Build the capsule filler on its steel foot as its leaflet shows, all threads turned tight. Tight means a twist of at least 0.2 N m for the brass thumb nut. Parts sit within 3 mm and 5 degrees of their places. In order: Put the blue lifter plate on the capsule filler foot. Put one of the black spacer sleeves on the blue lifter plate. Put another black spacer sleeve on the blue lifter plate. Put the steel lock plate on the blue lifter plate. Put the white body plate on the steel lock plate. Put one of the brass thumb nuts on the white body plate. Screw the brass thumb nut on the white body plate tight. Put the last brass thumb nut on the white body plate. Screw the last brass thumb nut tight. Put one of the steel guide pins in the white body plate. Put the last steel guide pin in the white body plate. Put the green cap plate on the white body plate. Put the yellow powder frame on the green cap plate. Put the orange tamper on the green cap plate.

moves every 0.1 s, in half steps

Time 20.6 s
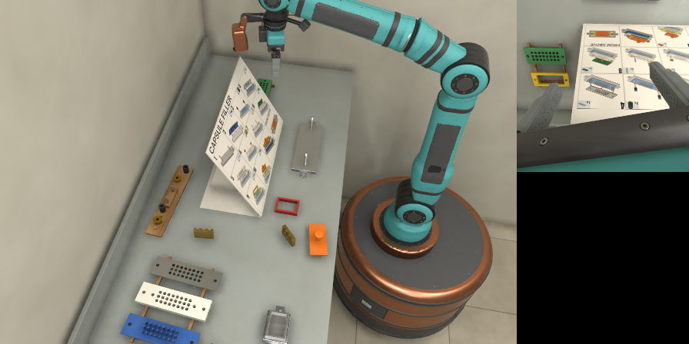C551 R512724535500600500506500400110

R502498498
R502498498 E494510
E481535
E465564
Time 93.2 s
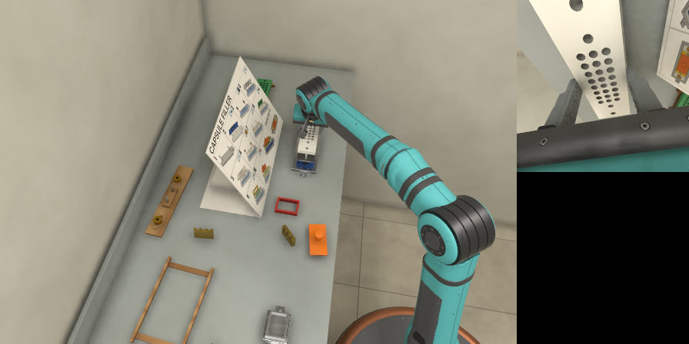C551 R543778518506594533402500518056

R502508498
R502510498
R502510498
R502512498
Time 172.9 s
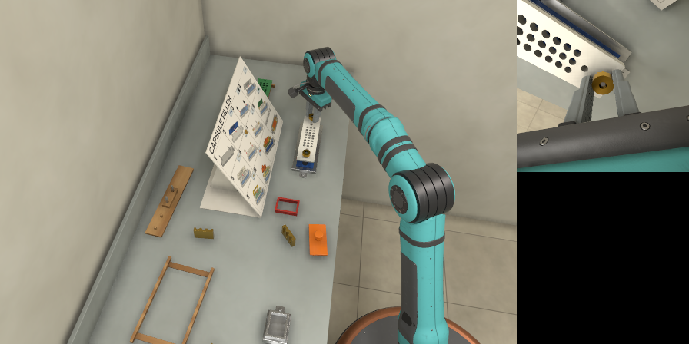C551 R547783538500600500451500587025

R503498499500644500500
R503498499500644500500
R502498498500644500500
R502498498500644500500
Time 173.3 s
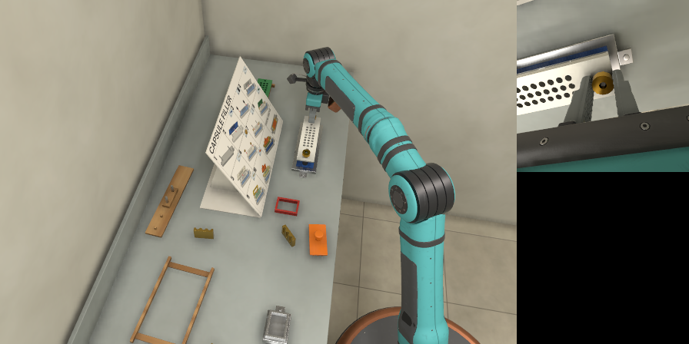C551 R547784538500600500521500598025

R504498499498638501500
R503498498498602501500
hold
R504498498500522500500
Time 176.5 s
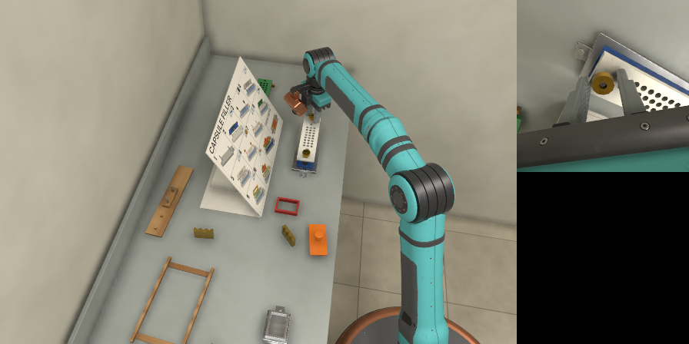C551 R547784538500600500560500420034

R501498498500356500500
R501498499500356500500
R503498498500364500479
R503496497500406500500
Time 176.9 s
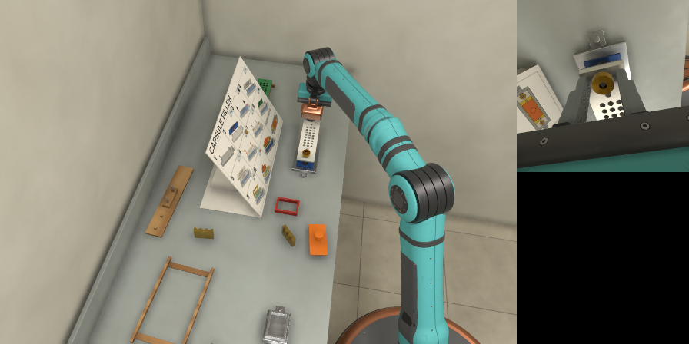C551 R547784538500600500599500489026

R502496498500460500500
R502496498500532500500
R502496498500590500500
R502496498500626500500
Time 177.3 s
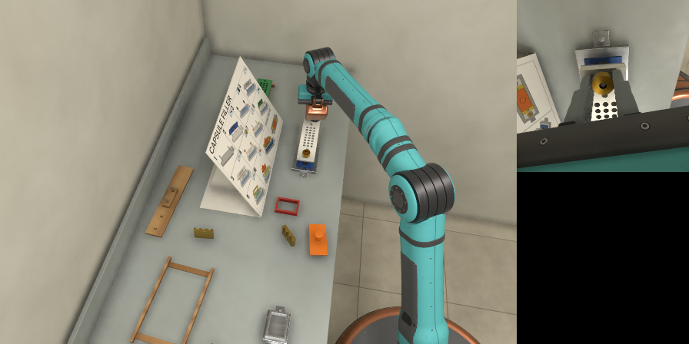C551 R547784538500600500599500489025

R502496498500640500500
R501496497498642501500
R502496499498642501500
R502498499500642500500
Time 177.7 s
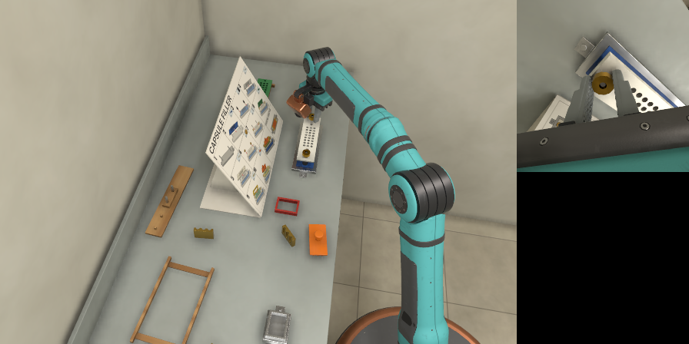C551 R547784538500600500560500420025

R501498498500644500500
R503498499500644500500
R502498499500644500500
R502498498500644500500
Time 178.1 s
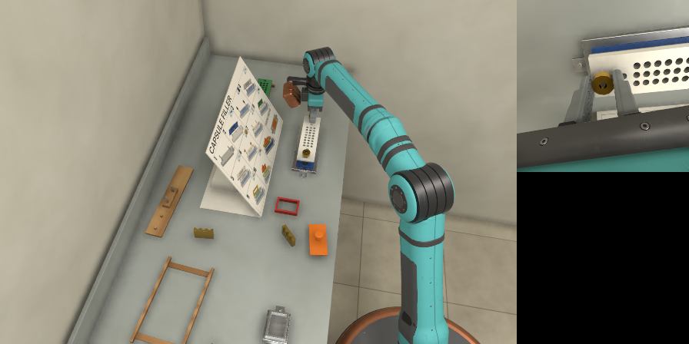C551 R547784538500600500482500402025

R502498500500644500500
R502498499500644500500
R502498499500644500500
R501498499501642499500
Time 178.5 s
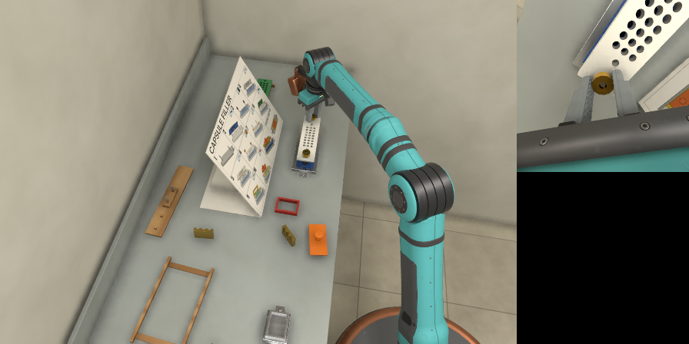C551 R547784538500600499416500446025

R503498499503642499500
R503498499502644501500
R502498498500644500500
R502498500500644500500
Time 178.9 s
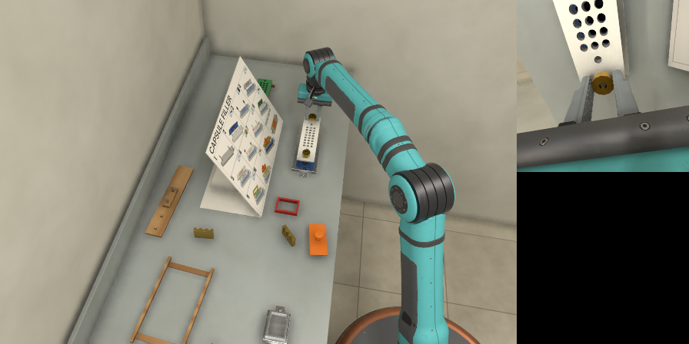C551 R547784538500600500401500515025

R502498499500644500500
R502498499500644500500
R502498499500644500500
R503498500500642500500
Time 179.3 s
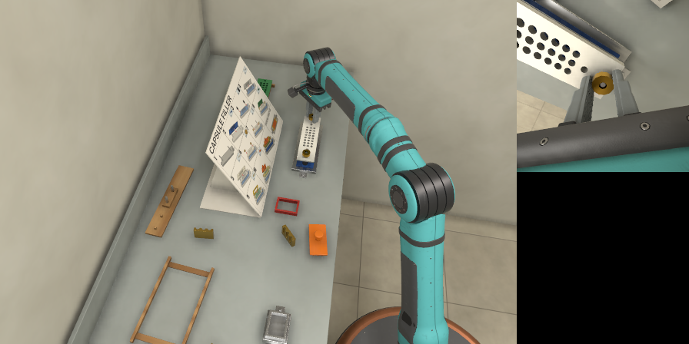C551 R547784538500600500453500588025

R503498499500642500500
R502498499500644500500
R502498498500644500500
R504498498500644500500
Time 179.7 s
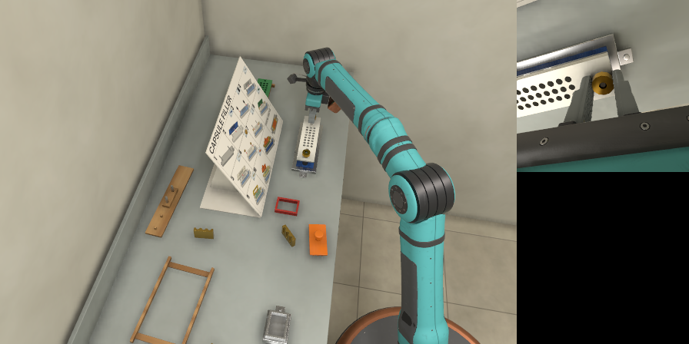C551 R547784538500600500523500597025

R504498499500636500500
R503498498500598500500
hold
R503498497500520500500
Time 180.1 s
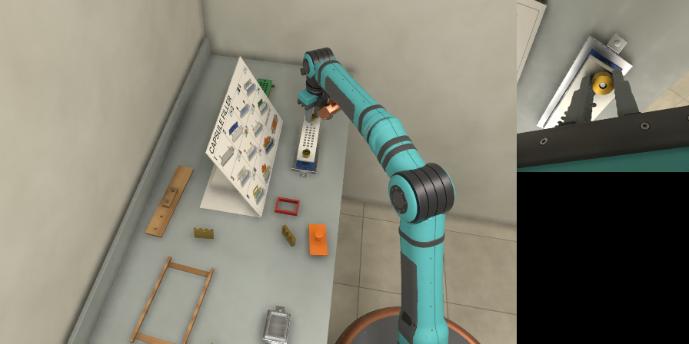C551 R547784538500600500580500560025

hold
hold
hold
R504498498500454500510
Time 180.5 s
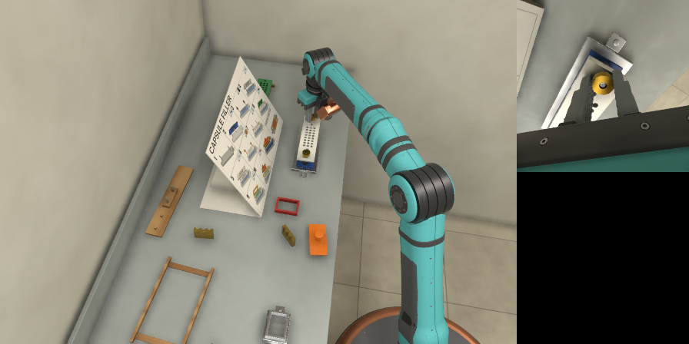C551 R547784538500600500583500556025

R504498498500410500509
R503496500500376500500
R501496499500366500500
R502496499500362500500
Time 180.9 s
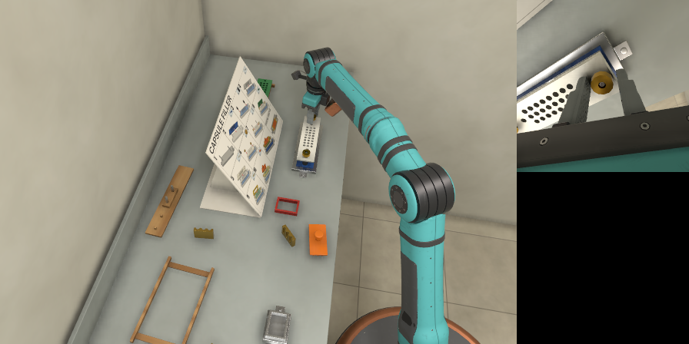C551 R547784538500600500548500588034

R501496497500362500500
R502496498500362500500
R502498498500362500500
R502498498500362500500
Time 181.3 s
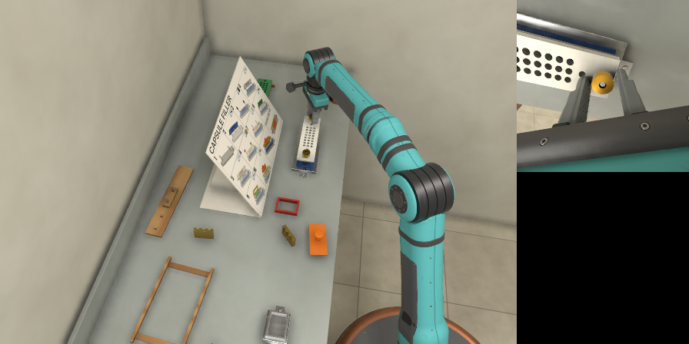C551 R547784538500600500462500592034

R501498498502362501500
R501496498502362501500
R501496499501362501500
R503496498500362500500
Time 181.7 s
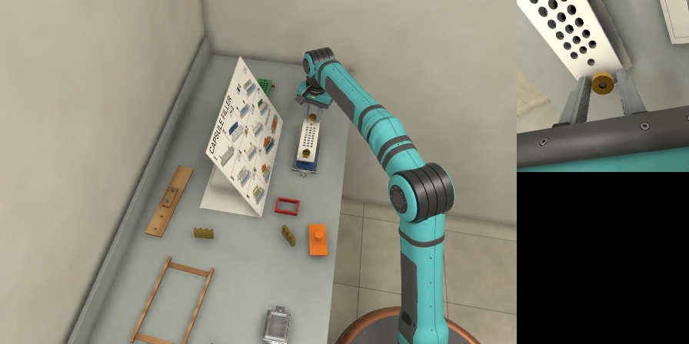C551 R547784538500600500411500546034

R502496499500362500500
R502496498500362500500
R502496498500362500500
R502498498500362500500
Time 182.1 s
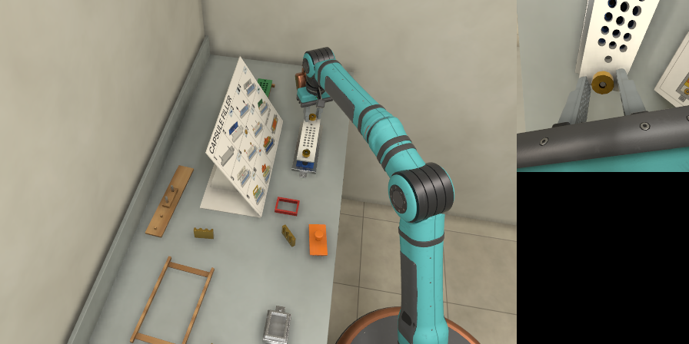C551 R547784538500600500408500460034

R503498499500362500500
R501498498500362500500
R503496497499362501500
R503496498499362503500
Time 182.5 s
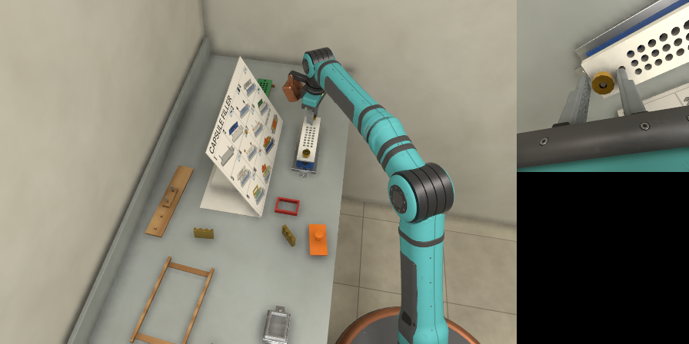C551 R547784538501600500465500406034

R504496499501362502500
R502498498500362500500
R500498498500362500500
R500498498500362500500
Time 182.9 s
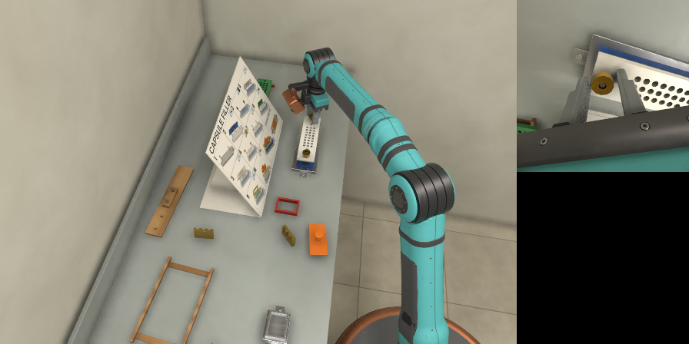C551 R547784538500600500542500409034

R503496499500368500479
R503496500500408500500
R501496499500462500500
R502498499500532500500
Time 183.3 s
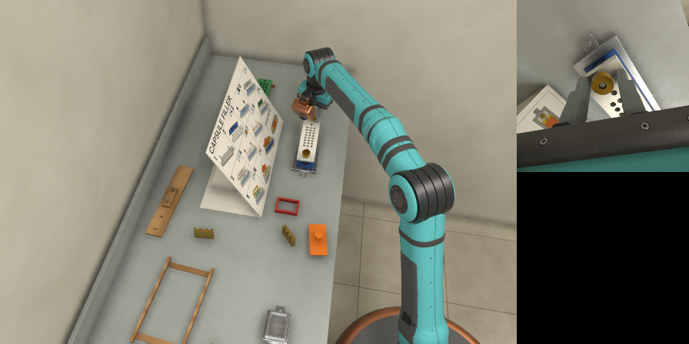C551 R547784538500600500584500446034

R501498497500584500500
R502496499500616500500
R501496499500628500500
R501496498500632500500
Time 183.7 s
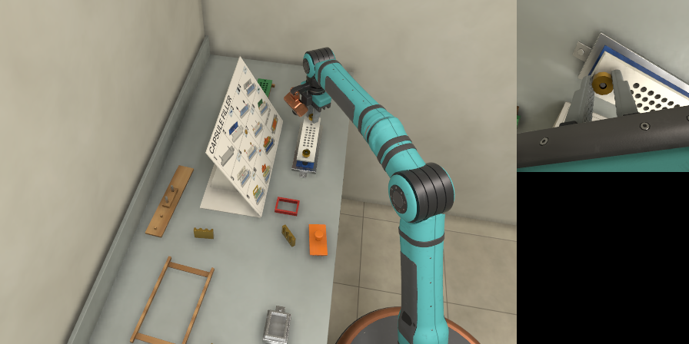C551 R547784538500600500544500410023

R501496498500634500500
R502496499500636500500
R502496498500636500500
R502496498500634500500
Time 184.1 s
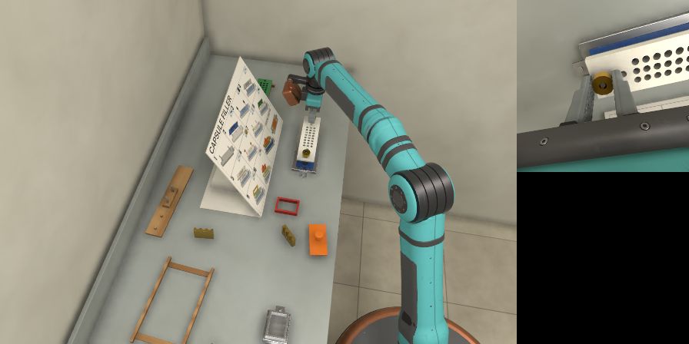C551 R547784538500600500469500405023

R502498499500634500500
R502498499500634500500
R502498499500634500500
R501498498500634500500
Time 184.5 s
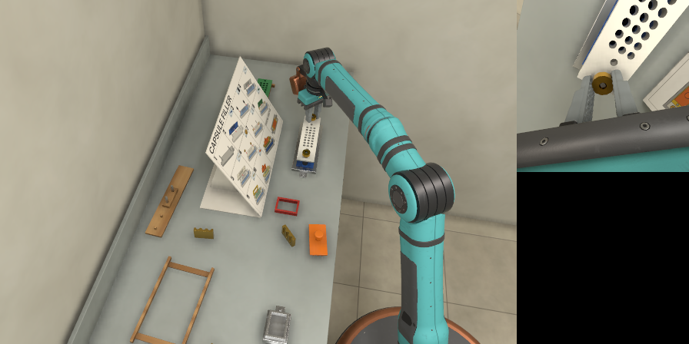C551 R547784538500600500411500454023

R503498499500632500500
R502498499500614500500
R502496500500596500500
R502496500500582500500
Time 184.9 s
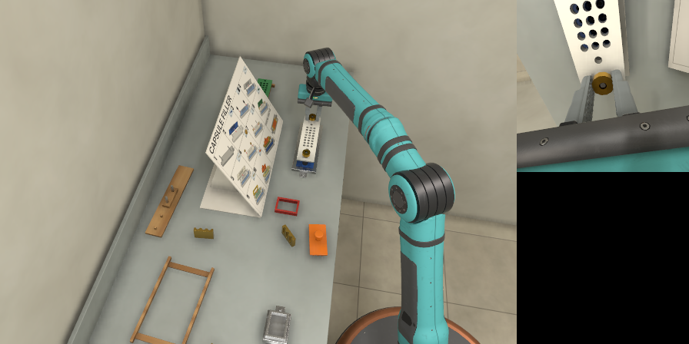C551 R547784538500600500402500520023

R502496500500576500500
R502496499500574500500
R502496499500570500500
R502496499500550500500
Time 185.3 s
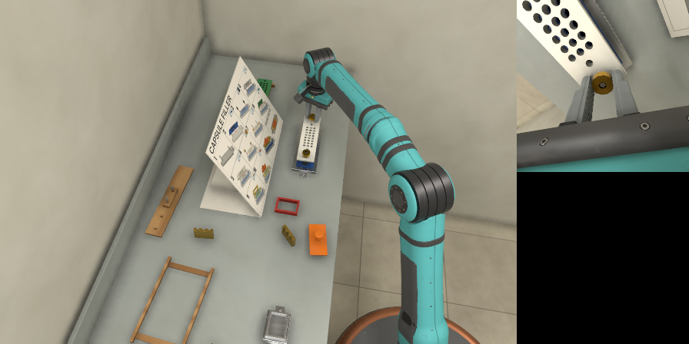C551 R547784538500600500416500554024

R502496499500528500500
hold
hold
hold
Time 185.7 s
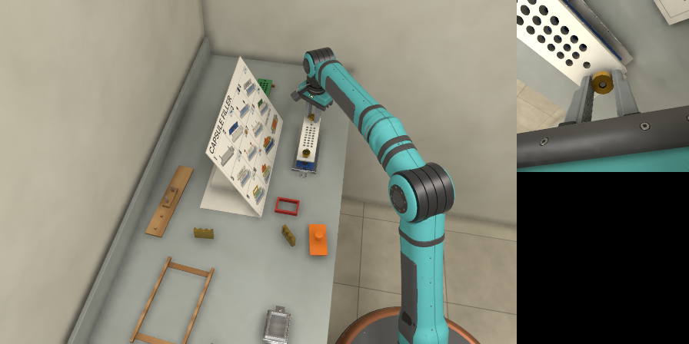C551 R547784538500600500426500567024

R501496499500524500500
R501496499500544500500
R501498499500542500500
hold
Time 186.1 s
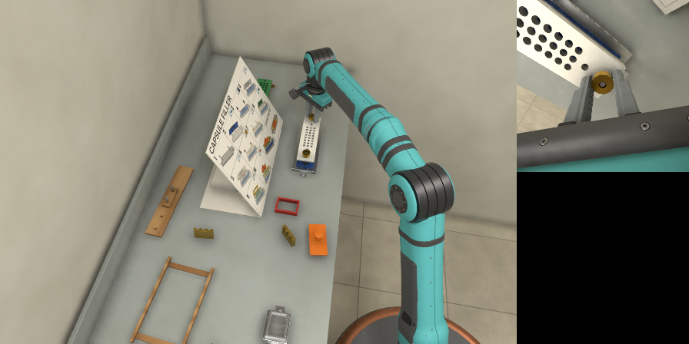C551 R547784538500600500438500578025

hold
R501498498
hold
hold
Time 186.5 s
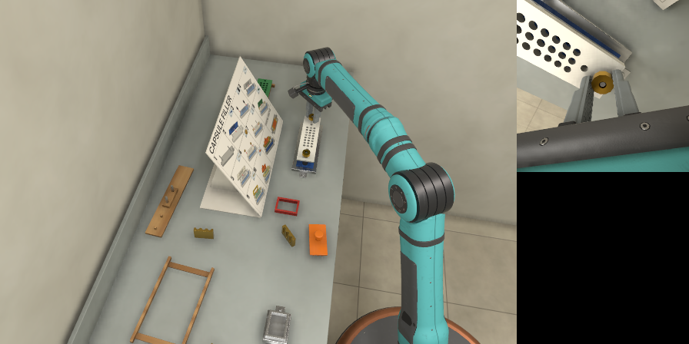C551 R547784538500600500441500581025

R501498498500538500500
R501498498500568500500
R501498498500566500500
R501496498500540500500
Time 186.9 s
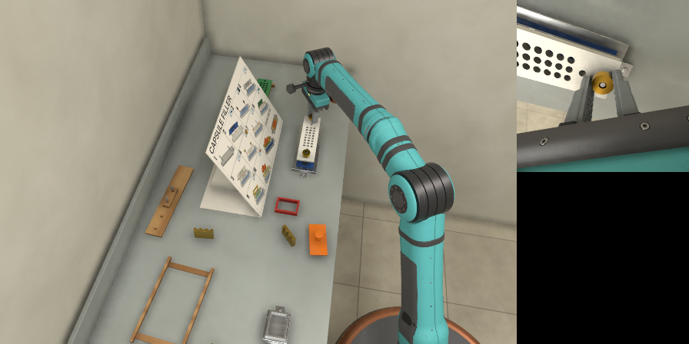C551 R547784538500600500464500593024

hold
hold
hold
hold
R503496499502536501500
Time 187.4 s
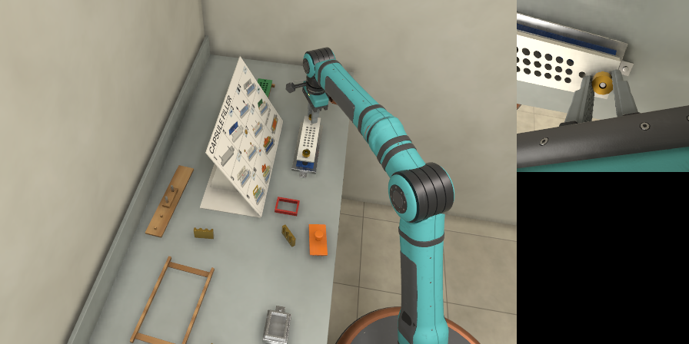C551 R547784538500600499470501596023

R503496499502568501500
R502496499500566500500
R502496498500542500500
hold
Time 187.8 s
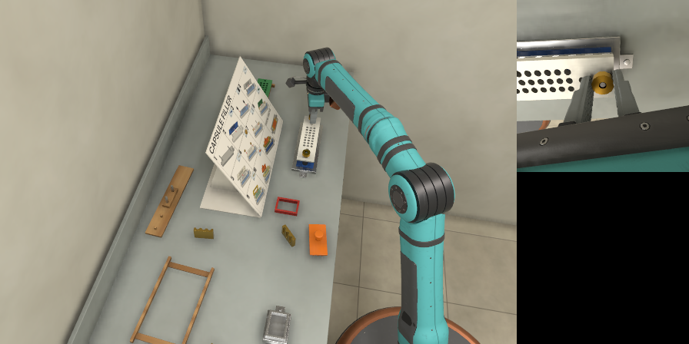C551 R547784538500600500500500600025

hold
hold
hold
R502498498500526500500
R502498498500548500500
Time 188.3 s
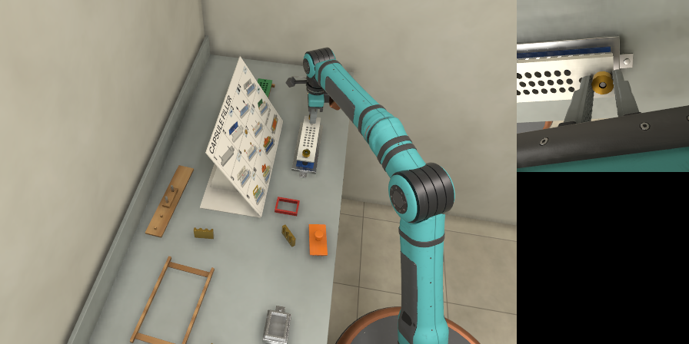C551 R547784538500600500505500600025

R502498498500548500500
hold
R502496500500512500500
hold
